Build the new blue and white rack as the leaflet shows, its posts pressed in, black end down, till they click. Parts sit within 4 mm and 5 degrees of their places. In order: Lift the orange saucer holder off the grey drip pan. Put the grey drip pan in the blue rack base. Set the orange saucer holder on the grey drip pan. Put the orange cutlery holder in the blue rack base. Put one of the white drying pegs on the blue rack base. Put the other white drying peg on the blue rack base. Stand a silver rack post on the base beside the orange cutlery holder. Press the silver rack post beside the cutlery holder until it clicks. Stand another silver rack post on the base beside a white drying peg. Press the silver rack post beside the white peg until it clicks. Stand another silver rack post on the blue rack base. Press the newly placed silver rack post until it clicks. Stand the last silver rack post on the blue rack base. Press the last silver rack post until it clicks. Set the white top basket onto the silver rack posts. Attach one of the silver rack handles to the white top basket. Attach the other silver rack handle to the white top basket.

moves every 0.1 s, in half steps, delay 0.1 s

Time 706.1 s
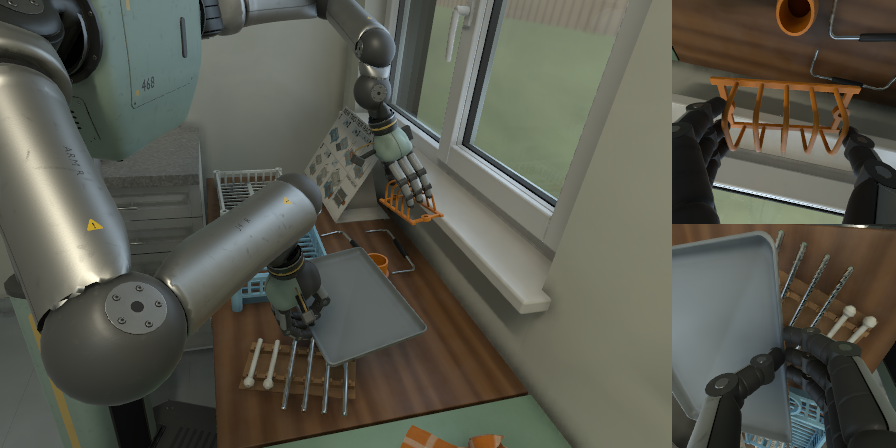C528 R499633402523595522413530460000t500493643i523507646m500507646r477506646e463561316 L548600483543590503468513594111t500567646i523437647m500438647r477437647e497509546

hold
hold
R497492499 L497492499
R497478499t500533476i500479489e499482498 L497480499e500484500
R499462498e499466498 L497464499e502468499
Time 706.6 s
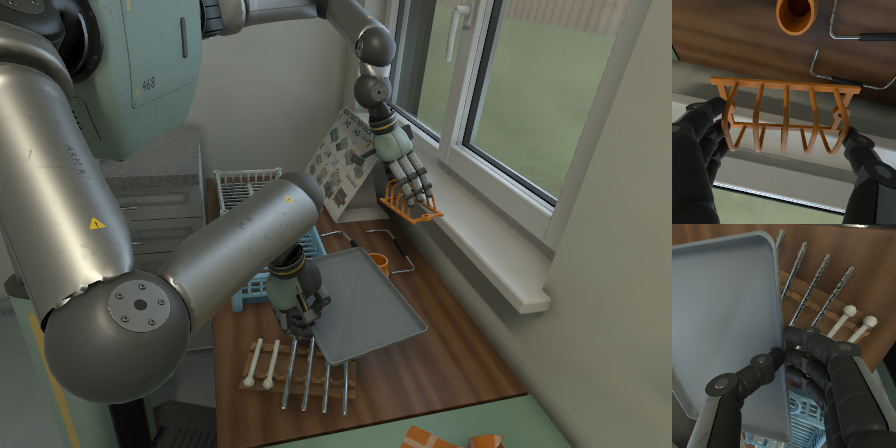C528 R499632402523595522413530460000t500493643i523507646m500507646r477506646e464561316 L549599483543590503468513594111t500567646i523437647m500438647r477437647e497508546

R497454499e500458500 L497452499e502460499
R496454500e500458500 L497452499e502460499
R497462499e497460499 L497462499e504462498
R499478498e496474500 L497480499e503474496
R497494499e496492500 L497494499
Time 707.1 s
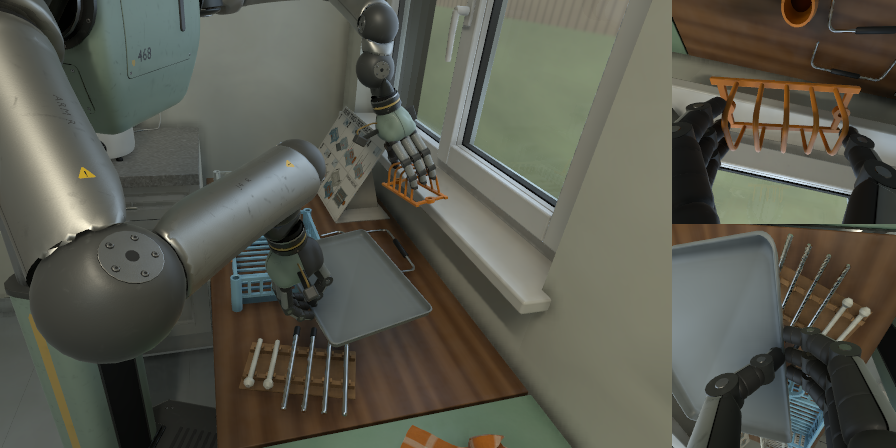C528 R499622402523595522413530460000t500492643i523507646m500507646r477506646e464550316 L549589483543590502468513594111t500567646i523437647m500438647r477437647e496498546

hold
hold
hold
hold
B495501498
B485503494
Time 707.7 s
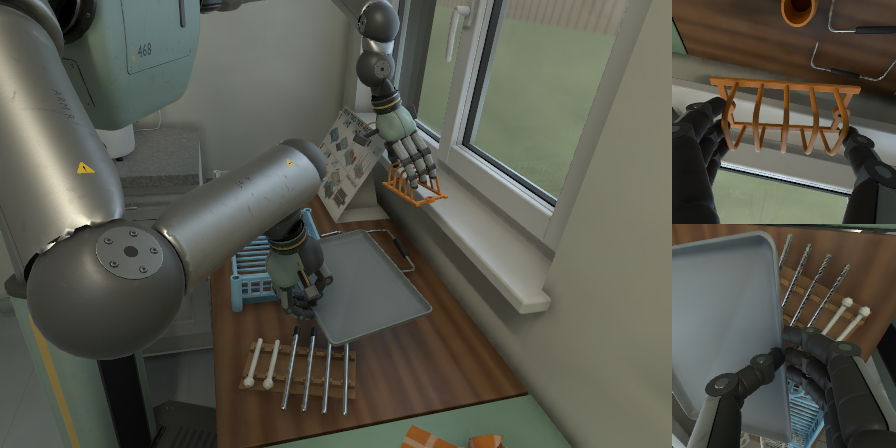C528 R499622402523595522413530460000t500492643i523507646m500507646r477506646e463549316 L549589483543590502468513594111t500567646i523437647m500438647r477437647e497497546

B472505488
B459508482
B449511478
B443512475
B439513473
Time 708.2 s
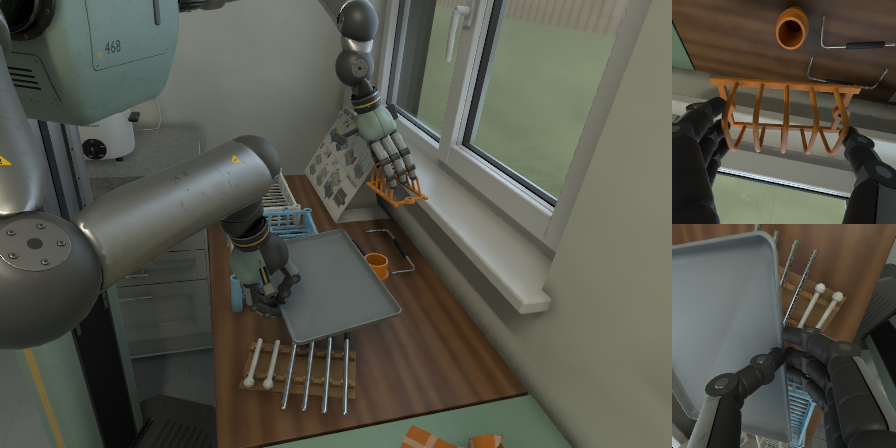C528 R482622403524595521411530465000t500492643i523507646m500507646r477506646e442549319 L535589481543590500473512595111t500567646i523437647m500438647r477437647e486497548

B440513473
B443512475
B448510477
B458508482
B469506486
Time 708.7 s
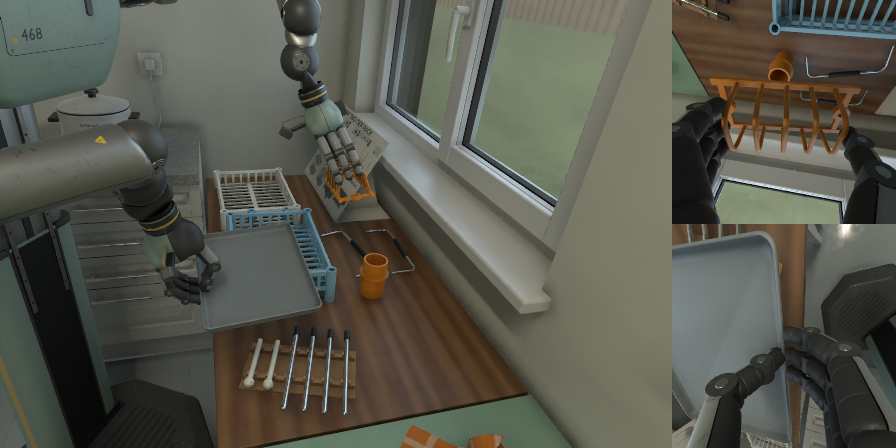C528 R448621408526595518408530474000t500492643i523507646m500507646r477506646e401549328 L509589481543590496482513598111t500567646i523437647m500438647r477437647e467497550

B482504492
hold
hold
hold
hold
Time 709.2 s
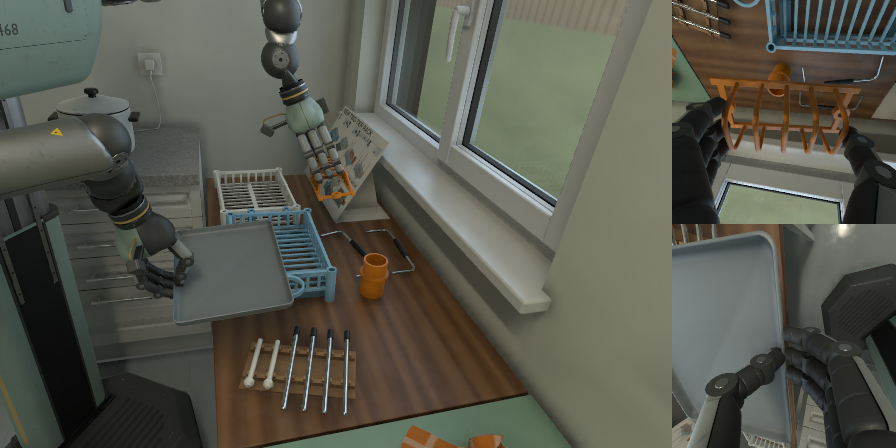C528 R439621410526595517408530476000t500492643i523507646m500507646r477506646e389549331 L502589481543590495485513598111t500567646i523437647m500438647r477437647e462497552

hold
hold
hold
hold
hold
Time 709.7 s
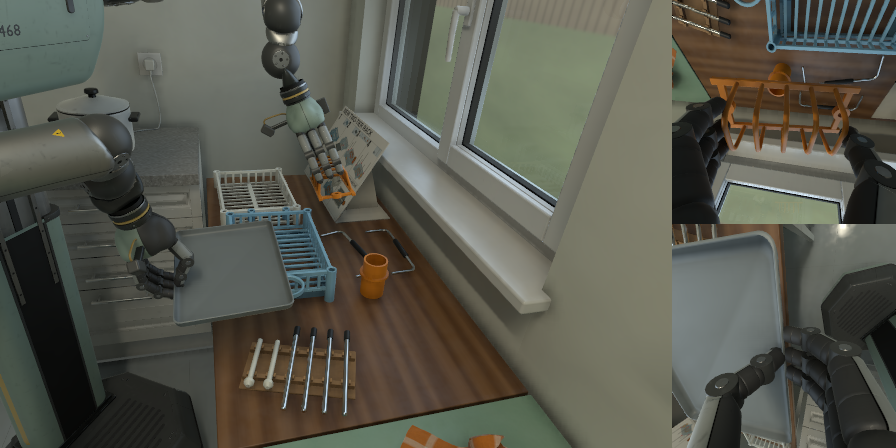C528 R439621410526595517408530476000t500492643i523507646m500507646r477506646e389549331 L501588481543590495485513598111t500567646i523437647m500438647r477437647e462497552

hold
R473514514499498498500
R447530528499496498500
R424542531500492496500
R411548524501488493500
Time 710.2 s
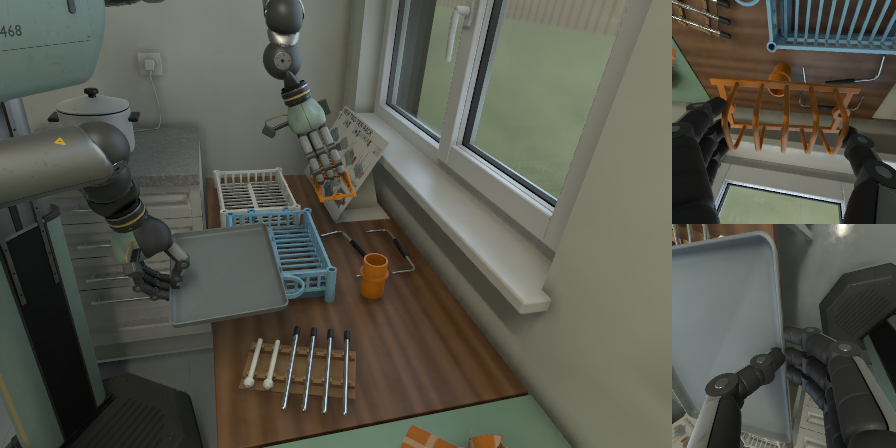C528 R434625413526595517408530474000t500492643i523507646m500507646r477506646e388552332 L502589481543590495485513598111t500567646i523437647m500438647r477437647e462497552

R404552518501486493500
R405550520501484493500
R407544526501486493500
R411540533500490491500
R418534547499494494500
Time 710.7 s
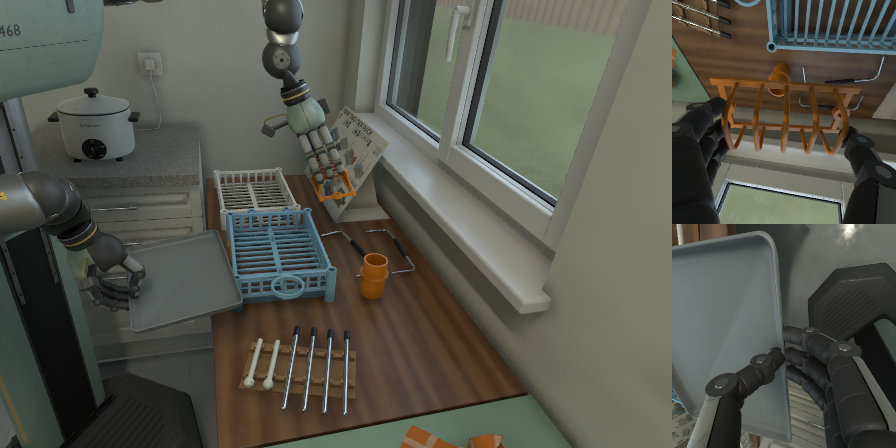C528 R411639420528594520414534463000t500492643i523507646m500506646r477506646e368560330 L502589481543590495485513598111t500567646i523437647m500438647r477437647e462497552

R426528557496498497500
R439520574496504500500
R454514589495510503500
R474510601494516505500
R488510608494520510500t500533477i500478488r500477488
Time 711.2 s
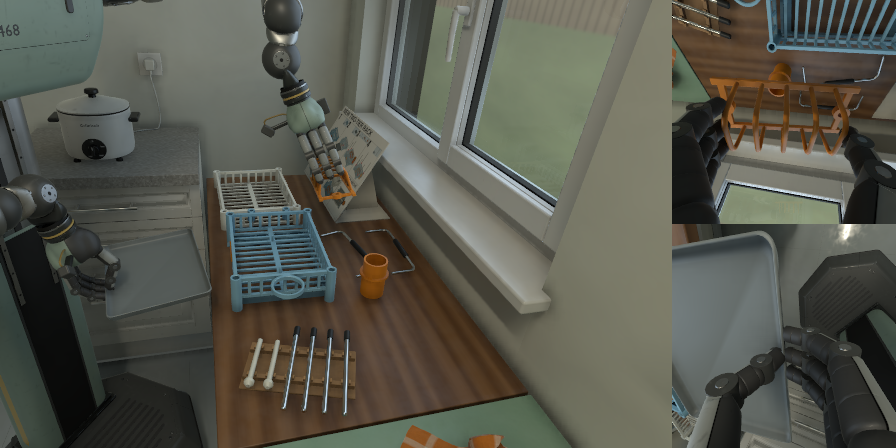C528 R393646437529594516414533462000t500492643i523507646m500506646r477506646e368571341 L502589481543590495485513598111t500567646i523437647m500438647r477437647e462497552

R497518603495520512500
R503530593494518510500
R508544572497512506500
R507552548499506503500
R501540524500504500500
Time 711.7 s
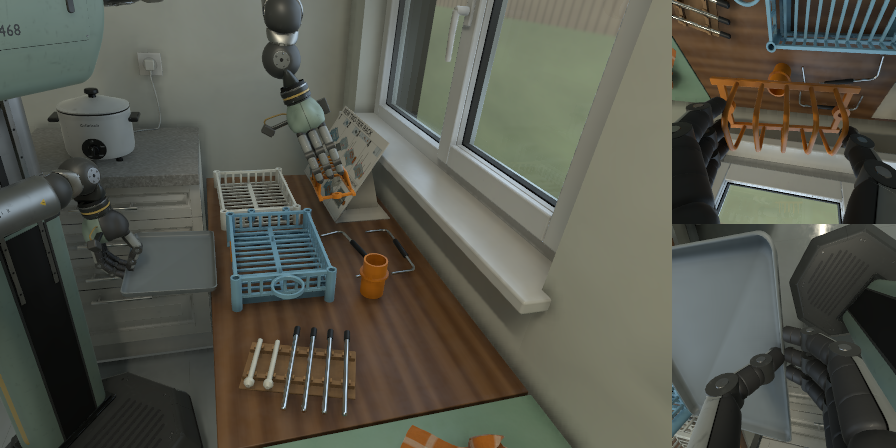C528 R393654463521598506406522475000t500492644i523506645m500506646r477506646e363588371 L502589481543590495485513598111t500567646i523437647m500438647r477437647e462497552

hold
R499500498502500499500
hold
hold
R496498500503500494500
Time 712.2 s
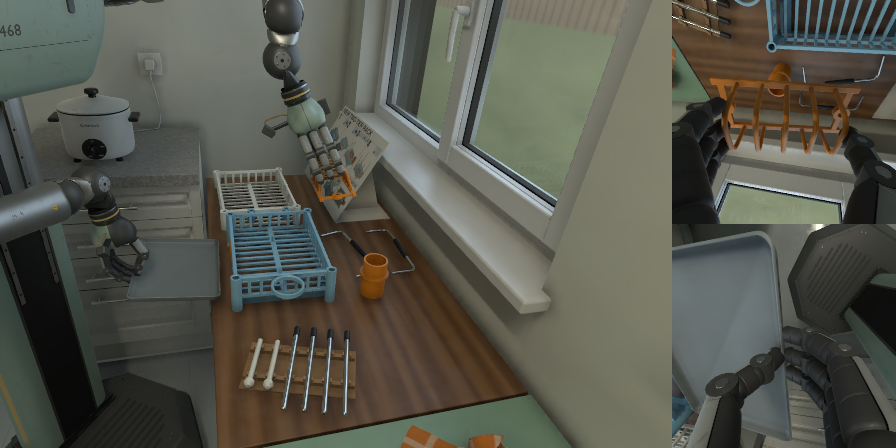C528 R393659466520598506405521476000t500492644i523506645m500506646r477506646e363590376 L502589481543590495485513598111t500567646i523437647m500438647r477437647e462497552

R496498500503500489500
R497498499504500487500
R496498497505500488500
hold
hold
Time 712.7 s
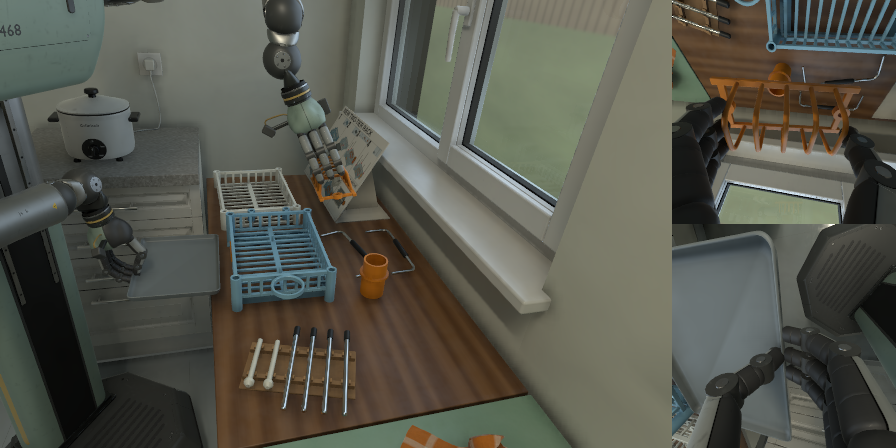C528 R393659466528596508407529477000t500492644i523506645m500506646r477506646e373587373 L502589481543590495485513598111t500567646i523437647m500438647r477437647e462497552

R496498500
hold
R500500500
R510508502
R519514506501498497500
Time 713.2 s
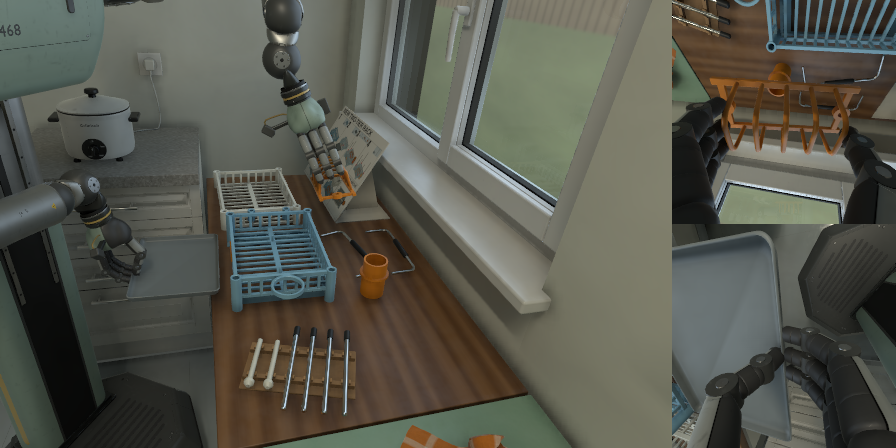C528 R393659466528596508407530477000t500492644i523506645m500506646r477506646e373587373 L502589481543590495485513598111t500567646i523437647m500438647r477437647e462497552

R523516506
R524512508
R524506508
R526502507
R526500507
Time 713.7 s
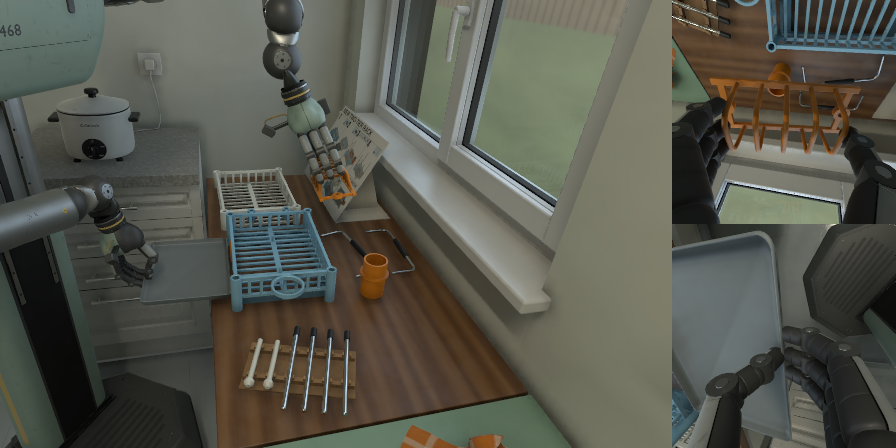C528 R399663468529595509408530476000t500492644i523506645m500506646r477506646e372588376 L502589481543590495485513598111t500567646i523437647m500438647r477437647e462497552

R528498506
R533498508
R540498511e491506522
R548498514 Lt500481503i500509502m500510502r500510502
R555498514501500497500
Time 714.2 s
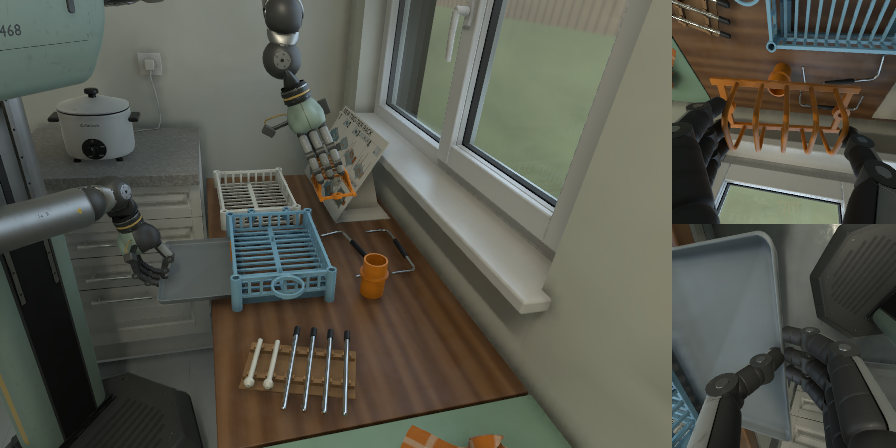C528 R409664470529595509408530476000t500492644i523506645m500506646r477506646e370589380 L502589481543590495485513598111t500567646i523437647m500438647r477437647e462497552

R559498514
R562498515
R562498515
R559498514
R555496514
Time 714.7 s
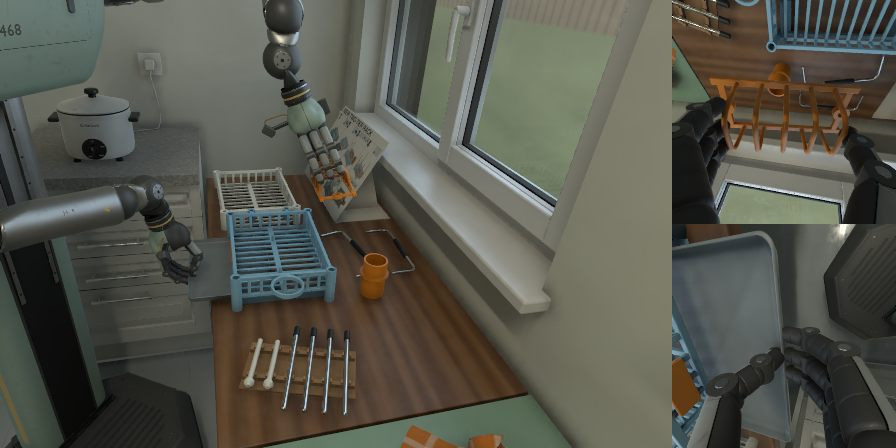C528 R425664475529595509408530476000t500492644i523506645m500506646r477506646e372590389 L502589481543590495485513598111t500566646i523436647m500438647r477436647e462497552

R549496513
R531498507
Rt500534476i500480489r500477487
hold
hold
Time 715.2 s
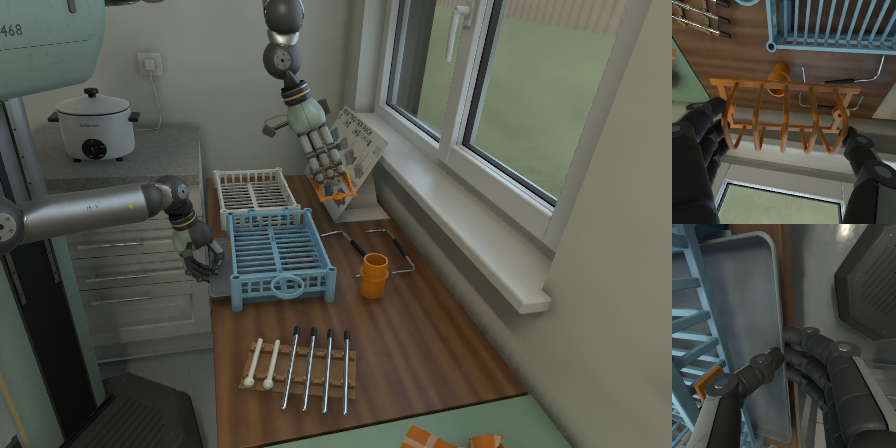C528 R435664477529595509408530476000t500492644i523506645m500506646r477506646e376589395 L502589481543590495485513598111t500566646i523436647m500438647r477436647e462497552

Rt500527483i500484492m500484492r500482490
R497498499500500500500t500510496i500494498m500494498r500494498
Rt500499500i500501500m500501500r500501500
hold
Rr500501500
